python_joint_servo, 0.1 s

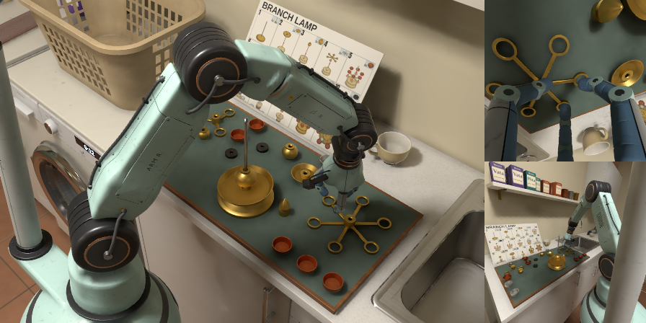R joints 28 24 102 18 46 -80, 459 -201 81, 13 13 -98, 76 63 18, 42, tips 0 -29 147, 25 14 147, -25 15 147. Torso joints 291. Base. Camera -315 -627 1014, 53 49 -69, 68 -73 0
arm.servo_j([0.493, 0.426, 1.773, 0.319, 0.810, -1.402])
arm.gripper.move(0.042)
arm.move_thumb(0.000, -0.029, 0.147)
arm.move_index(0.025, 0.014, 0.147)
arm.move_middle(-0.025, 0.015, 0.147)
torso.move(0.291)
base.move(0.000, 0.000, 0.000)

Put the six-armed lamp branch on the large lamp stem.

arm.servo_j([0.580, 0.459, 1.739, 0.359, 0.828, -1.539])
arm.move_index(0.025, 0.015, 0.147)
